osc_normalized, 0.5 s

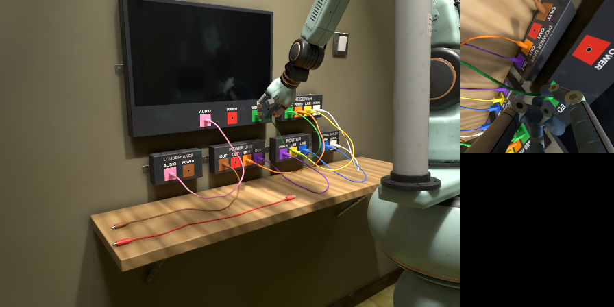R 502 40 1040, 67 0 -75, 75 0 67, 21, tips 0 28 102, 12 7 147, -12 7 147. Base. Camera -368 763 1171, 81 -54 -22, -56 -83 -1

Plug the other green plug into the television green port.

[0.081, -0.003, 0.000, 0.000, 0.000, 0.000, 0.71, 0.000, 0.000, 0.000, 0.000, 0.000, 0.000, 0.000, 0.000, 0.000, 0.000, 0.000, 0.000]
